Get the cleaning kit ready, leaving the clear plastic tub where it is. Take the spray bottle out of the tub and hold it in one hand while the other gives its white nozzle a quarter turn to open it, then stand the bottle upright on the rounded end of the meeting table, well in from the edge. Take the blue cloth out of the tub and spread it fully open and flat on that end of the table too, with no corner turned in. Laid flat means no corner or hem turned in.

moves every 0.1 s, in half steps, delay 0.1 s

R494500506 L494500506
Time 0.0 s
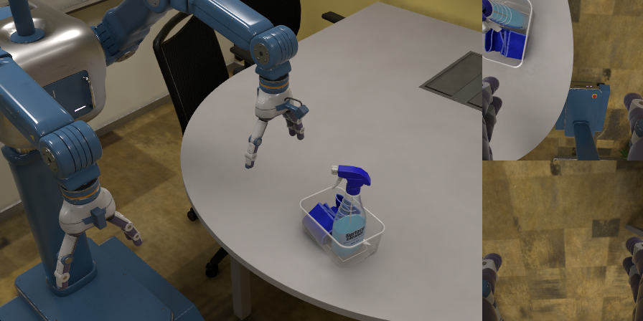C537 R434688430500600500570500572126t500425646i512574647m488574647e373617489 L513688511500600500430500429126t500575645i512426647m488426647e452617570

R496490504 L496490504
R494480504e530536472 L494480504e530536472
R492466506e528516472 L492466506e528516472
R492454506e530510472 L492454506e528510472
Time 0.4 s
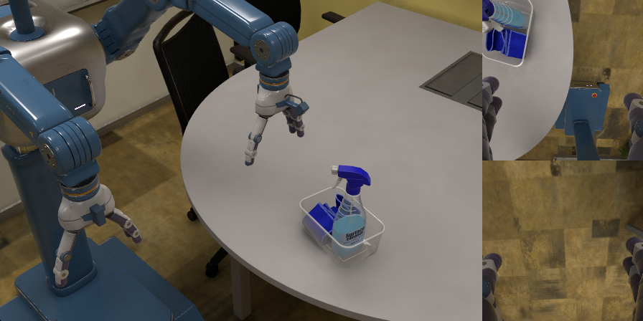C537 R435684429500600500570500572126t500425646i512574647m488574647e373615490 L513684510500600500430500429126t500575645i512426647m488426647e451615570

R493452508e530514472 L493452508e530514470
R493462508e530516470 L493462508e530516470
R493478508e532518470 L492478506e532518470
Re532536470 Le532536468
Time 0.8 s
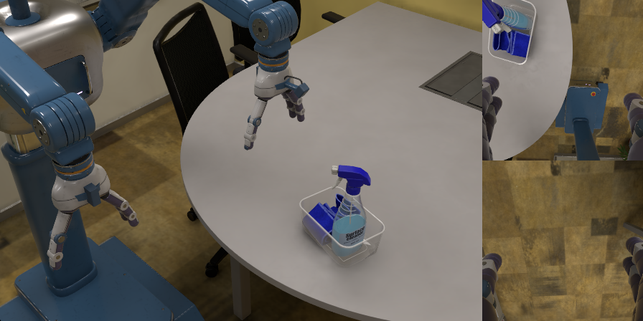C537 R435675430501600499570500572126t500425646i512574647m488574647e373606490 L513675511501600500430500429126t500575645i512426647m488426647e451606571

hold
hold
hold
hold
R495504518506498498500t500509500i500491500m500491500 L495504510502498500500t500491500i500510500m500510500
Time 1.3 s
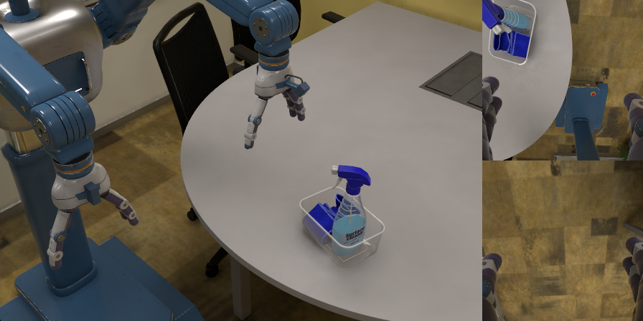C537 R435674430500600500570500572126t500425646i512574647m488574647e373603490 L513674510501600500430500429126t500575645i512426647m488426647e451603570

R500510530512496495500t500512500i500488500m500488500 L501506510500496500500t500488500i500512500m500512500
R507516546519496491500t500511500i500489500m500489500 L507510512500494498500t500489500i500511500m500511500
R512520561527494488500t500508499i500490499m500490499 L511512513500492496500t500492499i500511499m500511499
R512524569531492486500t500507500i500489500m500489500 L513514515500490496500t500493500i500511500m500511500
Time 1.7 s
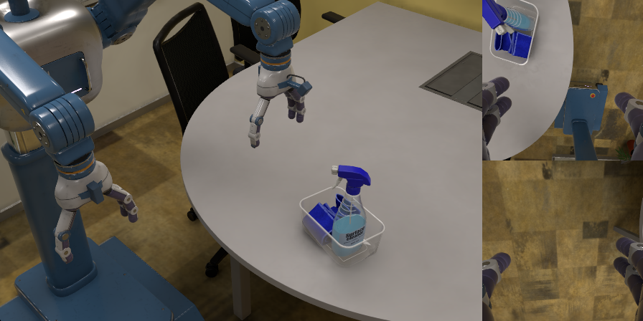C537 R436676435505600508568491573109t500436646i512562647m488562647e372603490 L515675511502600499432501427109t500564646i512438647m488438647e452604571

R513526571533492484500t500506500i500489500m500489500 L513514515500490494500t500494500i500511500m500511500
R517524573533492482500t500506500i500488500m500488500 L515512515500490494500t500494500i500512500m500512500
R517522571533492482500t500507500i500489500m500489500 L515512513500490494500t500493500i500512500m500512500
R518520569533494482500t500508500i500489500m500489500 L517512513498488494500t500492500i500512500m500512500
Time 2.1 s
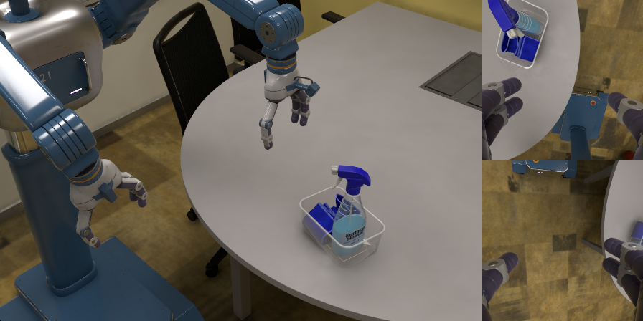C537 R441682450514594531561467572088t500444646i512549647m488549647e372603490 L519678512506600499438503422088t500556646i512451647m488451647e454605571

R518516565533496480500t500508500i500488500m500488500 L517514513498488494500t500491500i500512500m500512500
R520510563531498478500t500509500i500488500m500488500 L517514515500490494500t500491500i500511500m500511500
R520506559531500478500t500509500i500488500m500488500 L517512515498490494500t500491500i500505500m500505500
R520502557531502476500t500509500i500488500m500488500 L515512517498488494500t500491500i500504500m500504500
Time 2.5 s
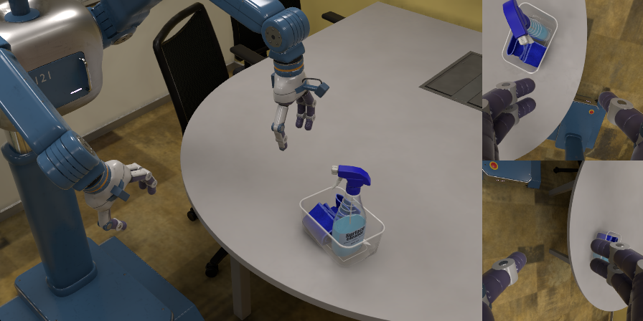C537 R446685464526581552552443563065t500453646i512536647m488536647e373604489 L525680514510599498444504417064t500546646i512465647m488465647e456606572

R519500553528506474500t500511500i500493500m500493500 L515514517500488494500t500489500
R519496549528508474500t500512500i500494500m500494500 L517514515498490494500t500497499i500505499m500505499
R519494545526508474500t500512500i500496500m500496500 L517512515497490492500t500486497i500513497m500513497
R521494539524510474500t500502499i500498499m500498499 L517514517497488492500t500495499i500503499m500503499
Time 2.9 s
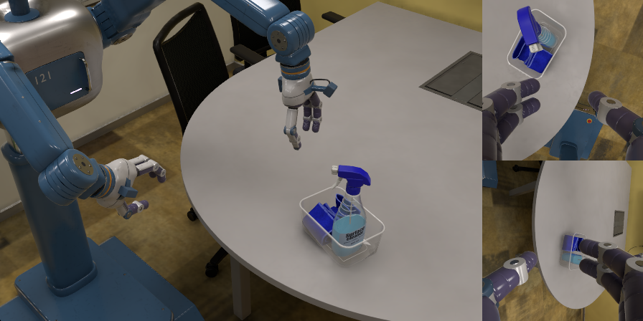C537 R451685475541562567542422547042t500466646i512525647m488525647e374605489 L530683515515599497452505413049t500536646i512469647m488469647e458607573

R520494533524514474500t500509498i500491498m500491498 L517514515498488494500t500486498i500507499m500507499
R518492525522516475500t500506500i500499500m500499500 L519512517498488494500t500503502i500493502m500493502
R517492517521518477500t500510498i500494499m500494499 L517512517497488492500
R517492513519522477500t500501501i500503501m500503501 L517514517497488492500t500507501
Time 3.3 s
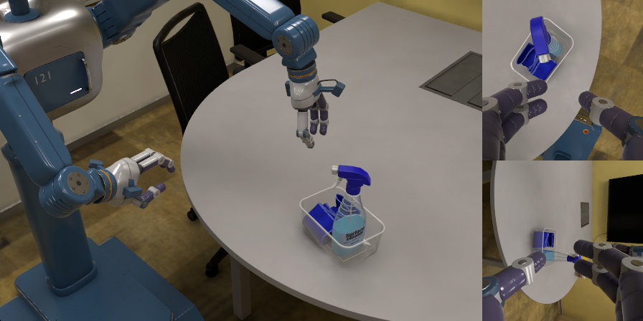C537 R457684482557541571529409529026t500475645i512519646m488519646e375607488 L536685517520598497460505409033t500525644i512476645m488476645e460609574

R514492507517524477500 L517512517498490494500t500503500
R512494501515526479500t500498501 L517512517496490494500
R510498495511528481500 L517514517495488492500
R507502490509530481500 L517514517497488492500
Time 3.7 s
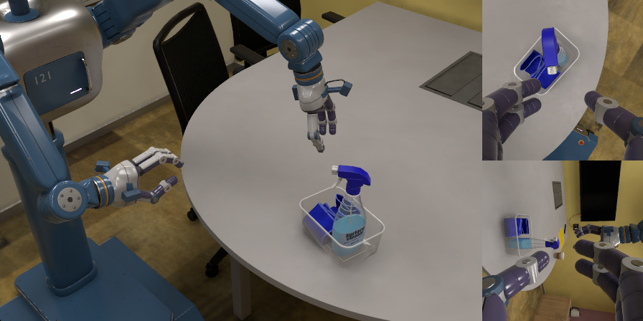C537 R461682483575521563517402512027t500477646i512521647m488521647e375608487 L541688519525597496468504405046t500532645i512469647m488469647e462610576

R503504484509532483500 L517510517498488494500
R501506478507534488500 L517510517496490494500
R498508474503534490500 L515512517496490494500
R496510476501534490500 L515512517496490494500
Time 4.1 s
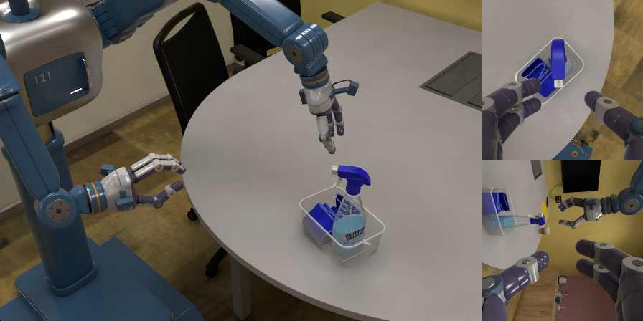C537 R463683478590508544507400503027t500477645i512522647m488522647e376609487 L547691521530595495476503403046t500532645i512469647m488469647e464612577

R496510476503532490500 L513510517496490494500
R497508482503524492500 L509508515498492494500
R497504488502518496500 L503506514
L497504510500498498500
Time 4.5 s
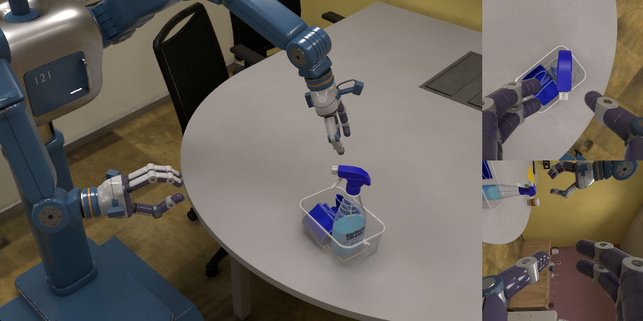C537 R464685472597500523500400500027t500477645i512522647m488522647e378611487 L551693523534594494483500402046t500532645i512469647m488469647e466613578

hold
R496498504
hold
hold
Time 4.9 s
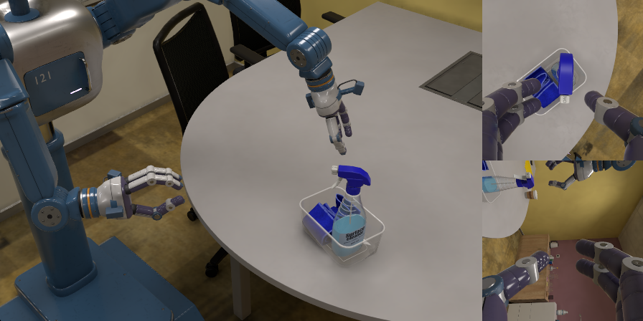C537 R464685471598500519500400500027t500477645i512522647m488522647e378611488 L552693524535594494483500401046t500532645i512469647m488469647e466613578

hold
R496498504 L493500508
R494496506
L491500509
hold
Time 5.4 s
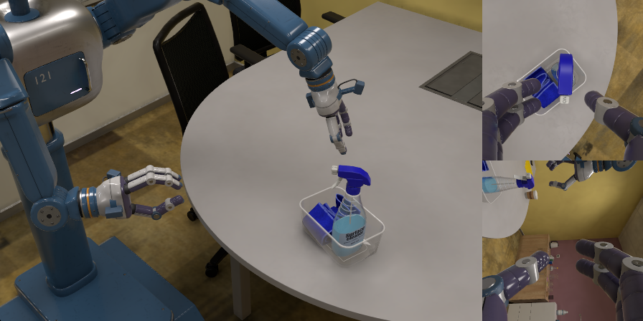C537 R463685471598500519500400500027t500477645i512522647m488522647e378610488 L552693523535593494483500401046t500532645i512469647m488469647e466613578

hold
hold
L497516508t500497499i500503499m500503499
L500532506502498502500t500485496i500512497m500512497
L504550506t500495499i500504499m500504499
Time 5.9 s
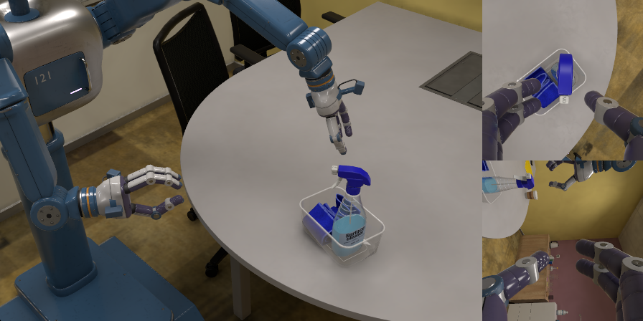C537 R463685471598500519500400500027t500477645i512522647m488522647e378610488 L552694523535593494483500401045t500532645i512470647m488470647e466614578

L504564506502500502500t500484496i500513497m500513497
L505566508502500504500t500505502i500497501m500497501
L501562508
L495558512i500494502m500494502
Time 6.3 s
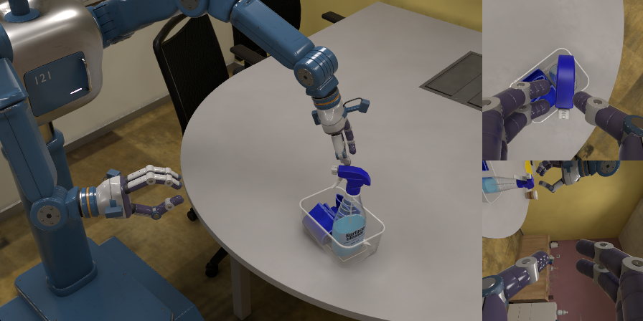C537 R463685471598500519500400500027t500477645i512522647m488522647e378610488 L556705522534594495484501401022t500519643i512480645m488480645e470623574

L491554515504500504500
L489550517
L483548519
L477538521
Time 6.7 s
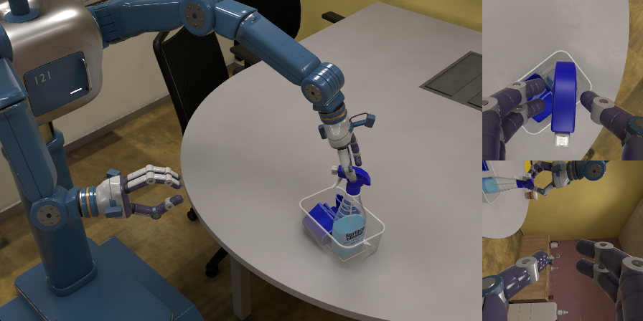C537 R463685471598500519500400500027t500477645i512522647m488522647e378610488 L559713521534594495484501401037t500528645i512474646m488474646e473632572

L471528522
hold
hold
hold
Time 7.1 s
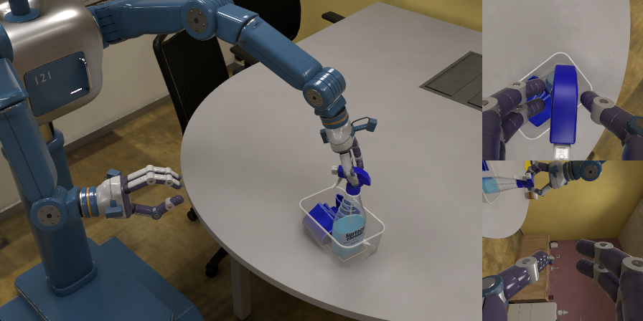C537 R463685471598500519500400500027t500477645i512522647m488522647e378610488 L560715521535594495484500401037t500528645i512474646m488474646e473634572

hold
Lt500496500i500505500m500505500
hold
Lt500496500
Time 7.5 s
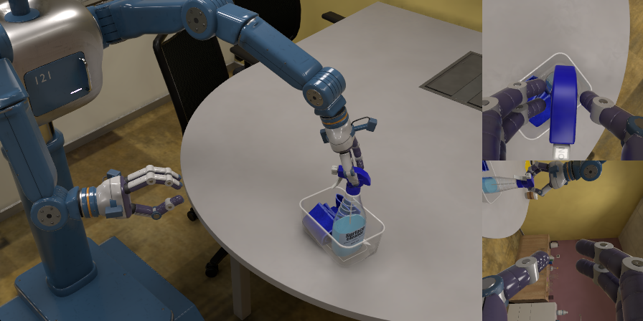C537 R463685471598500519500400500027t500477645i512522647m488522647e378610488 L560715521535594494484500401033t500526645i512476646m488476646e473634572

Lt500496500i500505500m500505500
Lt500496500i500505500m500505500
Lt500496500
Lt500501500i500505500m500499500
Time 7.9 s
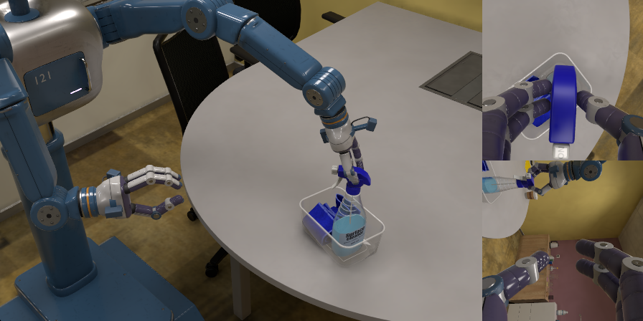C537 R463685471598500519500400500027t500477645i512522647m488522647e378610488 L560715521535594494484500401024t500522645i512481647m488481647e473634572

Lt500499500i500501500m500501500
Lt500487495i500509496m500511496
Lt500473488i500518492m500520492
Lt500466482i500525488m500526488
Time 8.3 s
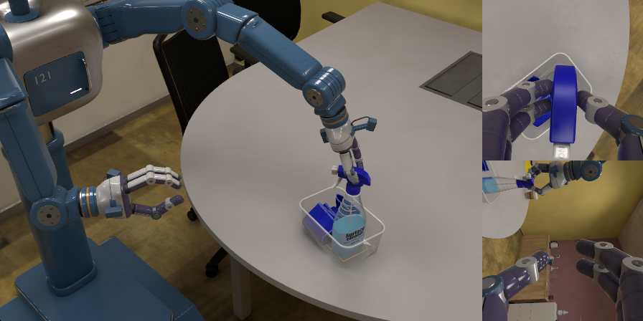C537 R463685471598500519500400500027t500477645i512522647m488522647e378610488 L560715521535594494484500401021t500521645i512483646m488482646e473634572

Lt500468483
L469518524i500525488m500526488
L469502524
L469480522
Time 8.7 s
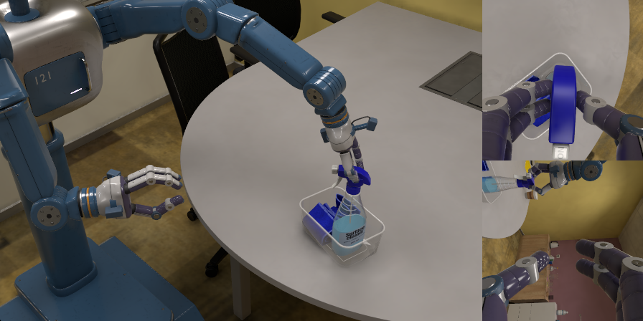C537 R463685471598500519500400500027t500477645i512522647m488522647e378610488 L560714521535594494484500401019t500519644i512484646m488482646e473634572

L467462522
L465450522
L463452522
L465456522507500510500
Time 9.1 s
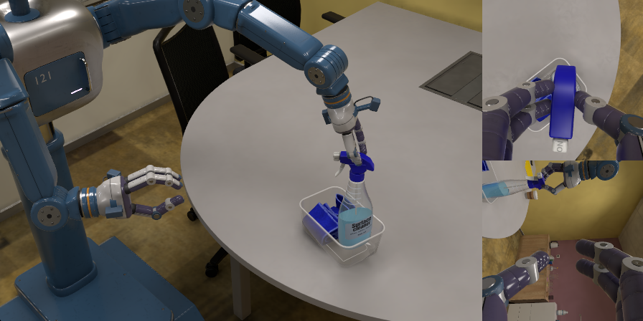C537 R463685471598500519500400500027t500477645i512522647m488522647e378610488 L561700521535593494484500401018t500519644i512484646m488484646e472628573

R498498504 L465460522
R500498504 L453472513506498508500
R502498504 L434496500506494506500
R504498506 L423506487506490506500
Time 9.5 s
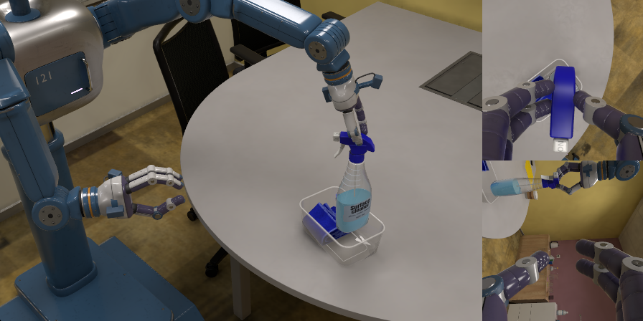C537 R464685472598500519500400500027t500477645i512522647m488522647e379610488 L559686519535594495485500401018t500519644i512484646m488484645e470624573

R506496506 L417516479504490506500
R510496505 L410526474504488506500
R512498507 L410528472506488506500
R512498507 L412524470506488506500
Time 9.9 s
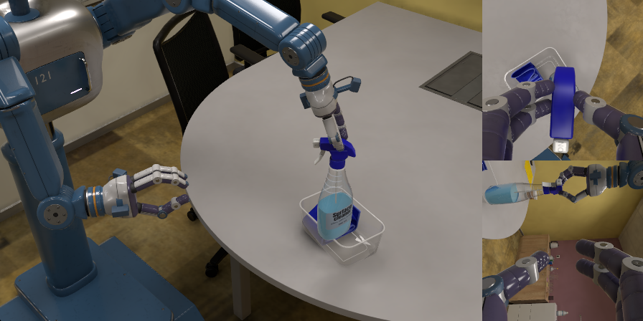C537 R467685472598500519500400500027t500477645i512522647m488522647e381611490 L546684510536593498494500400018t500519644i512484646m488484645e462617569

R512498505 L412522468504488506500
R510496505 L414520469504488506500
R510496507 L414520469504488506500
R511496509 L414522471504488506500
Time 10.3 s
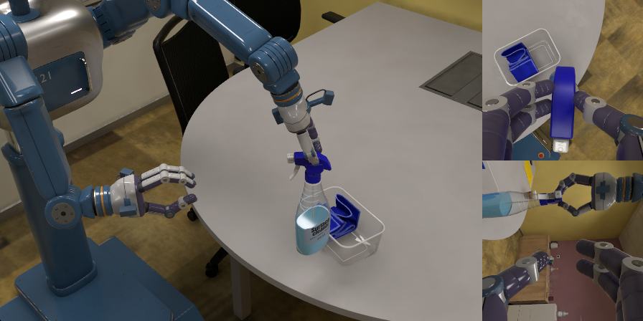C537 R470685472598500519500400500027t500477645i512522647m488522647e383612492 L531685498536593502503500400018t500519644i512484646m488484645e453615561

R510498507 L416522473506488506500
R512498507 L416522473506488504500
R512498507 L416522477506488504500
R508498507 L421524481506488506500
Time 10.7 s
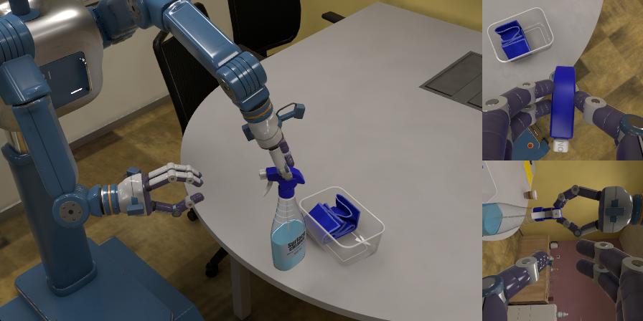C537 R474685473598500519500400500027t500477645i512522647m488522647e385613494 L517686487536593505512501401018t500519644i512484646m488484645e445617553

R506496508 L431522490506490506500
R505496508 L446522503506494506500
L467520518506496504500
R498498506 L478520529i500525488m500524490
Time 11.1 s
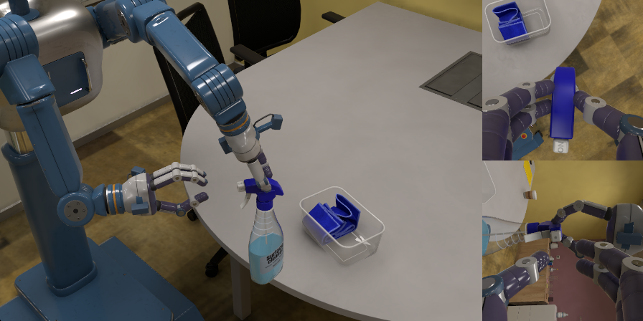C537 R475685474598500519500400500027t500477645i512522647m488522647e387613495 L507686479534594508519502402018t500519644i512484646m488484645e441622548

hold
hold
R496496504
hold
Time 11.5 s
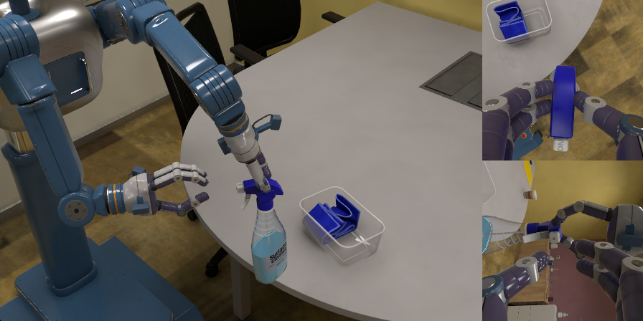C537 R476685474598500519500400500027t500477645i512522647m488522647e387614496 L507686480534594508520502402018t500519644i512484646m488484646e440623547

hold
R496494506 L482518531
hold
hold
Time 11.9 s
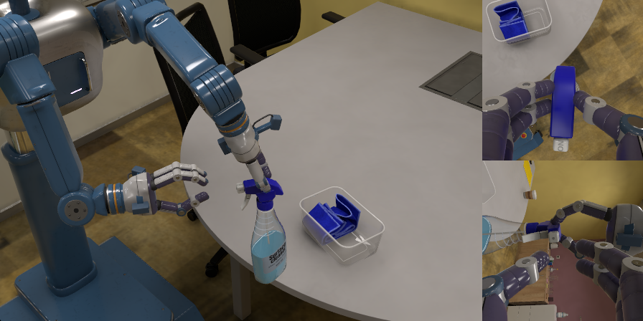C537 R476685474598500519500400500027t500477645i512522647m488522647e387613496 L507686480534594508520502402018t500519644i512484646m488484646e441623547

hold
R496498504
L482518529
hold
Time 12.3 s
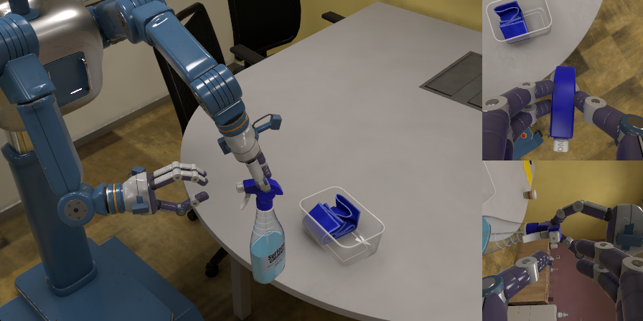C537 R475685474598500519500400500027t500477645i512522647m488522647e387613496 L507686480534594508519502402018t500519644i512484646m488484646e441623547

hold
hold
hold
hold
